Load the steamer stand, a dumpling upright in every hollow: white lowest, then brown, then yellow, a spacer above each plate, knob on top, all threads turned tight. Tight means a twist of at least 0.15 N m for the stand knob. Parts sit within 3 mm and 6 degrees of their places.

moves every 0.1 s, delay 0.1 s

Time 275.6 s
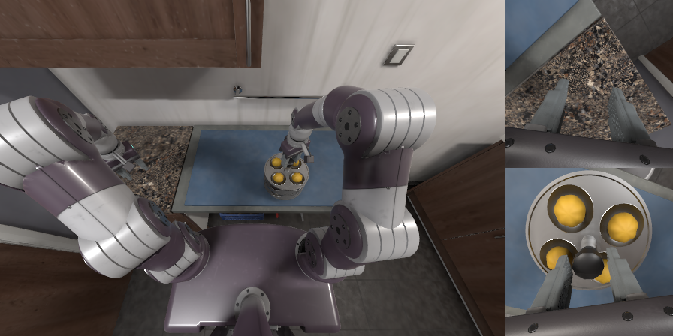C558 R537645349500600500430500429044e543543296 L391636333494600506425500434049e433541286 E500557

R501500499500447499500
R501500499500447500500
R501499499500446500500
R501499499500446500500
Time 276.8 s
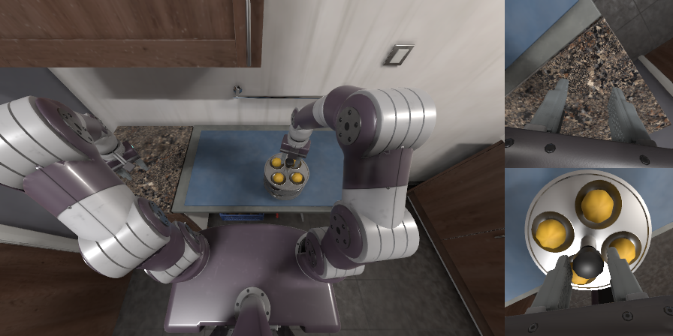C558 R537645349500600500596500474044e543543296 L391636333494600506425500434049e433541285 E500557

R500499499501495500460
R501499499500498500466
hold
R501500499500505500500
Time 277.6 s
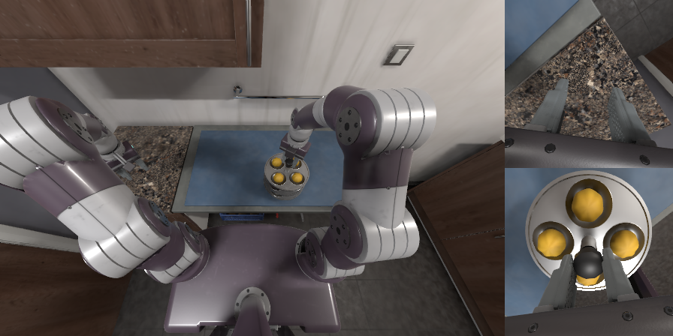C558 R537646349500600500569500428033e543543296 L391636333494600506425500434049e434541286 E500557

R501501499500556501500
R501501499500557501500
R501501498500557501500
R501501498500557501500
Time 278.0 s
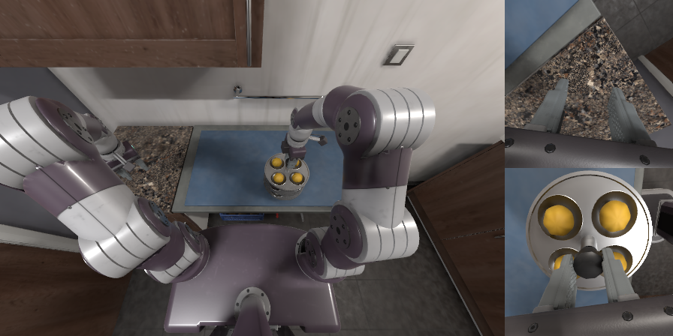C558 R537646349500600500479500402033e543543296 L391636333494600506425500434049e434541285 E500557

R501501498500556501500
R501501498500557501500
R501501498500557500500
R501501498500557500500
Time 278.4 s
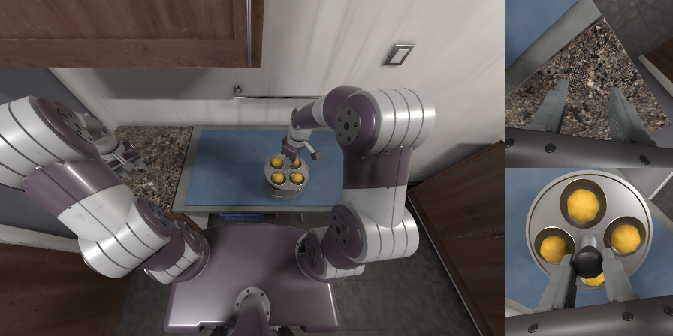C558 R536646349500600500418500443033e543543296 L391636333494600506425500434049e433541285 E500557

R501501497500557500500
R501501497500557500500
R501501497500557501500
R500501497500556501500
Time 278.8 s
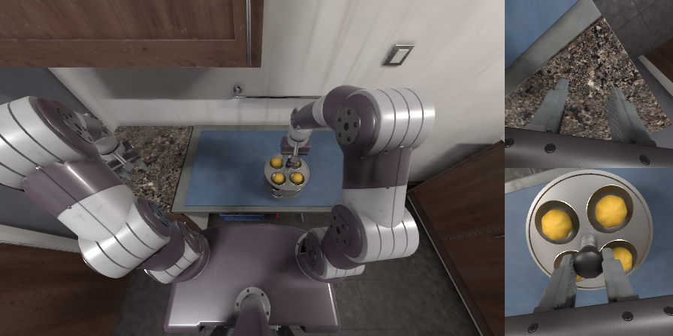C558 R537646349500600500404500527033e543543296 L391636332494600506425500434049e433541285 E500557

R500501497500557501500
R500501498500557501500
R500501498500557501500
R500501498500557501500
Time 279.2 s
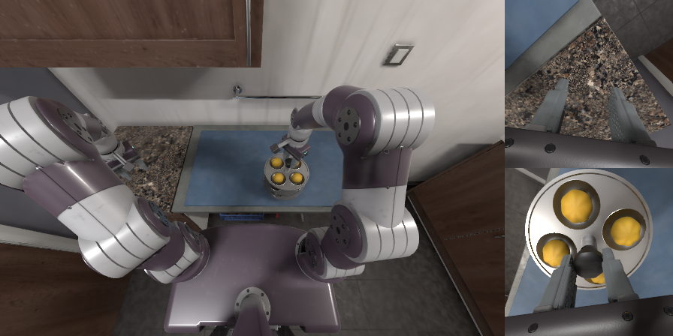C558 R537646349500600500458500591033e543543296 L391636332494600506425500434049e433541285 E500557

R500501498501556501500
R500501498501557501500
R500501498501557501500
R500501498501557501500
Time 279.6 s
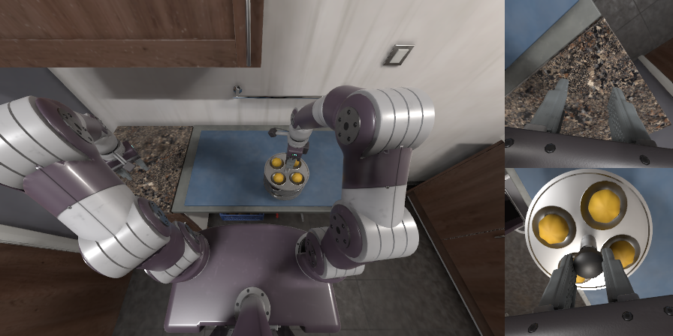C558 R537646349500600499542500591033e543543296 L391636333494600506425500434049e433541285 E500557

R500501499501557501500
R500501499501553500500
R500501499501533500500
hold
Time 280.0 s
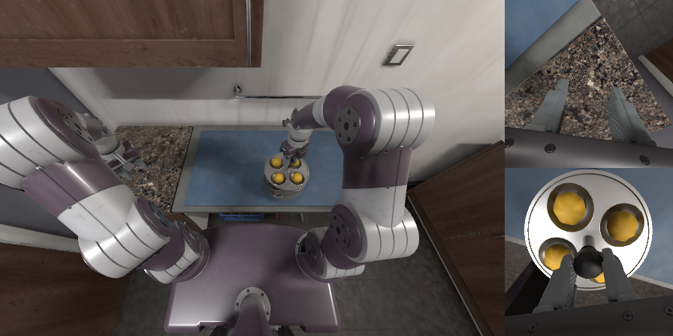C558 R537646349500600500592500540033e543543297 L391636333494600506425500434049e433541286 E500557

hold
R500501499500500500500
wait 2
R500500499500500500511
R500500499500496500500
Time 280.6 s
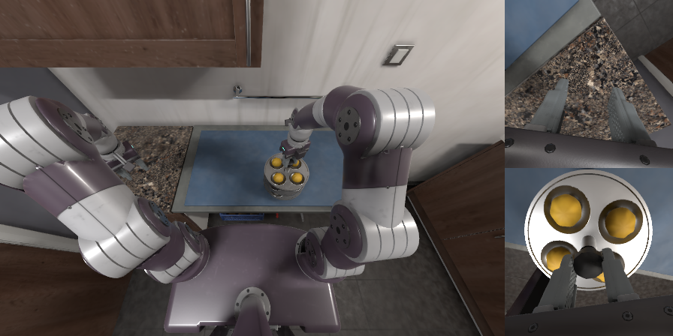C558 R536646349500600500592500540044e543543296 L391636333494600506425500434049e433541286 E500557

R500499499500476500500
R501499499501455500500
R501499499501446500500
R501499498500444499500
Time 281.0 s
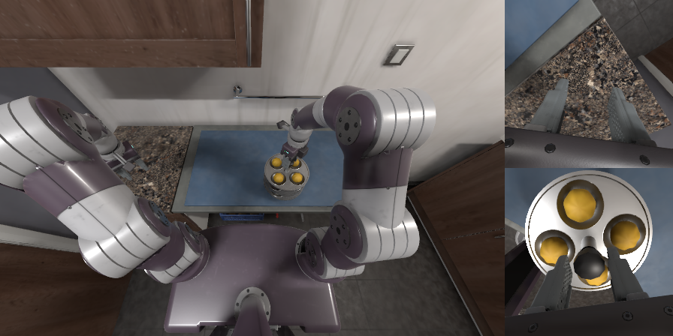C558 R537646349500600500547500588044e543543296 L391636333494600506425500434049e433541286 E500557

R501499499500444499500
R500499499500444500500
R500500499500444500500
R501500499500444500500
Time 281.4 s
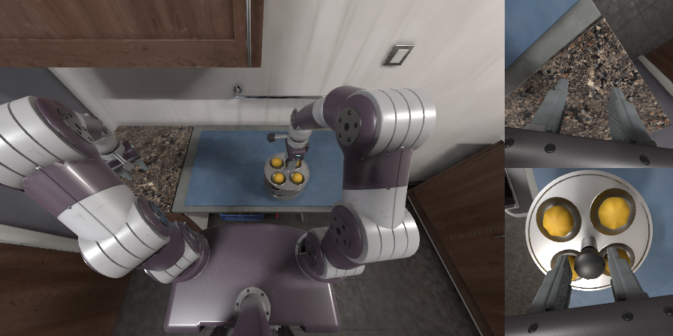C558 R536646349500600500464500593044e543543296 L391636333494600506425500434049e433541285 E500557

R501499499500444500500
R501499499500444500500
R501499499500444499500
R501499499500444499500
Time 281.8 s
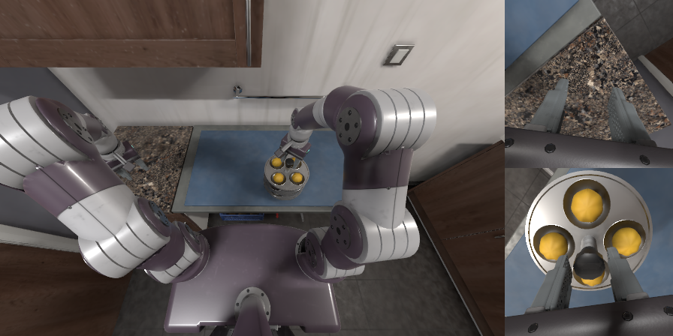C558 R537646349500600500410500543044e543543296 L391636333494600506425500434049e433541286 E500557

R500499499500444500500
R501500499500445500500
R501500499500444499500
R501499499500444499500
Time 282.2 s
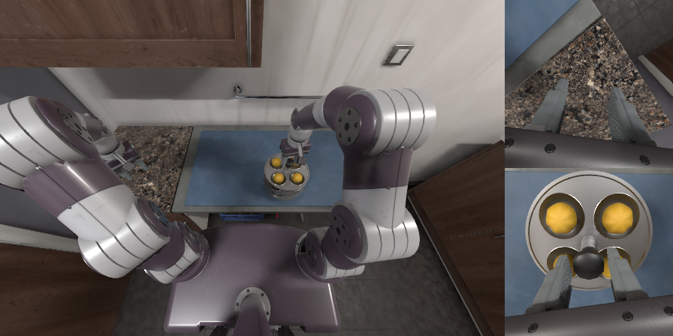C558 R537646349500600500408500460044e543543296 L391636333494600506425500434049e433541286 E500557

R500499499500445500500
R501500499500444500500
R501500498500444500500
R501499498500445499500
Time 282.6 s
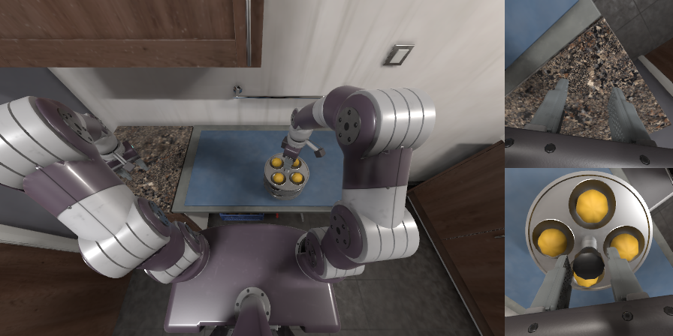C558 R537646349500600500470500405044e543543296 L391636333494600506425500434049e433541285 E500557

R501499499500445499500
R500499499500446500500
R500499499500454500500
R501499499500465500500
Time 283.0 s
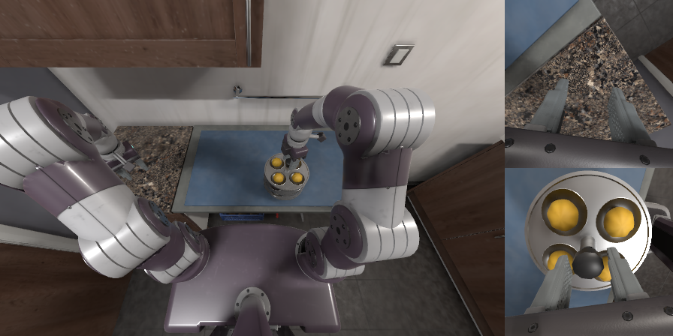C558 R536646349500600500546500411044e543543296 L391636333494600506425500434049e433541285 E500557

R501500499500477500500
R501500499501487500460
R501499499501495500460
R501499499500499500460
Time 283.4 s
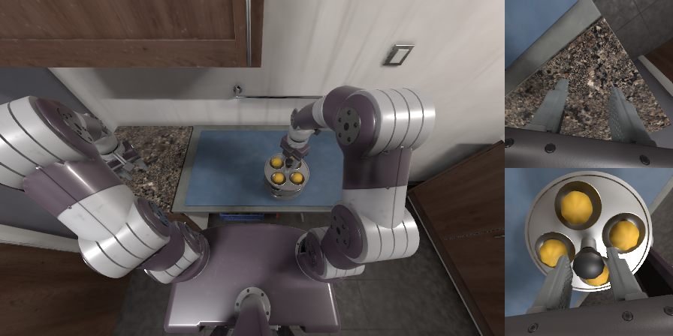C558 R537646349500600500566500425033e543543296 L391636333494600506425500434049e433541285 E500557

R501499498500500500490
R501499498500504500490
R501500499500524501490
R501500498500544501500
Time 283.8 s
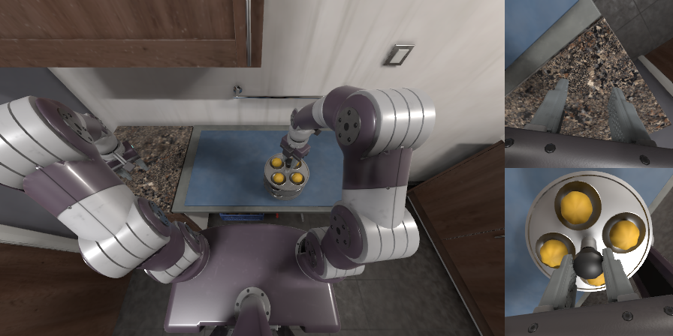C558 R537646349500600500554500416033e543543296 L391636333494600506425500434049e433541285 E500557

R501500498500553501500
R501500498500555501500
R501500498500555501500
R501500498500554501500
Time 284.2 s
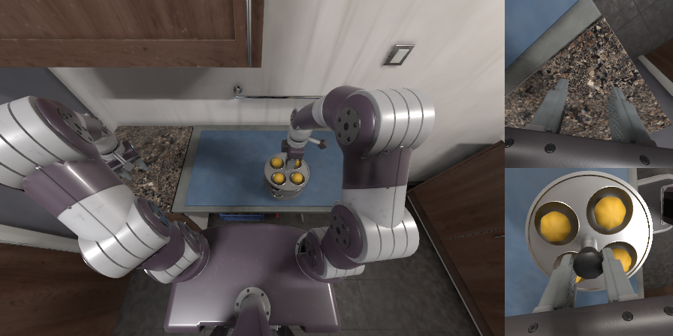C558 R537646349500600500474500403033e543543296 L391636332494600506425500434049e434541285 E500557

R501500498500554501500
R501500498500555501500
R501500498500555500500
R501500498500554500500
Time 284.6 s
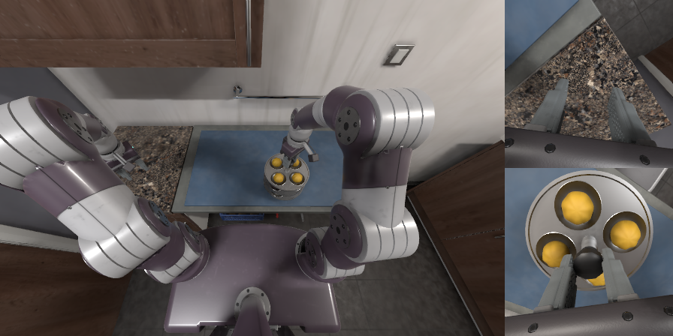C558 R537646349500600500411500454033e543543296 L391636332494600506425500434049e433541285 E500557

R501500498500554500500
R501500498500555500500
R501500498500555500500
R500500498501555500500
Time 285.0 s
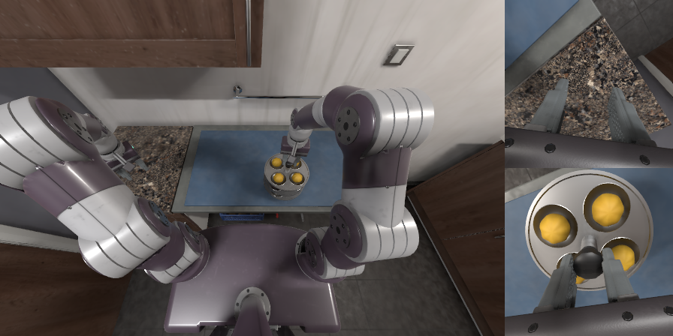C558 R537646349500600500406500535033e543543296 L391636332494600506425500434049e433541285 E500557

R500500498501555500500
R500500498500554501500
R500500498500554501500
R500500498500555501500
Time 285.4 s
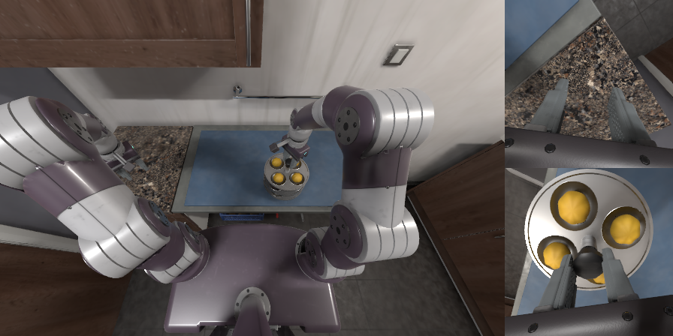C558 R537646349501600500464500593033e543543296 L391636332494600506425500434049e433541285 E500557

R500500498500555501500
R500500498501555501500
R500500498501554501500
R500500498501555501500
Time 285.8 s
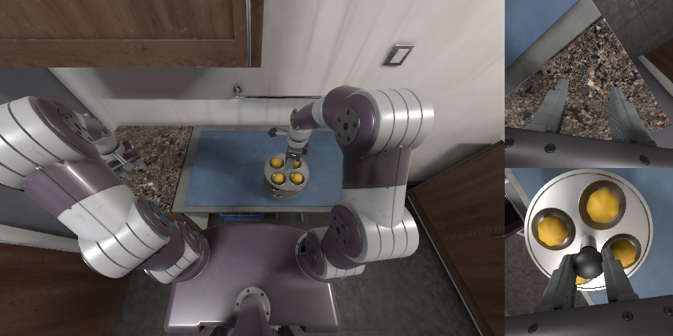C558 R537646349500600499545500589033e543543296 L391636332494600506425500434049e433541285 E500557

R500500499501555501500
R500500499501551500500
R500500499501531500500
hold
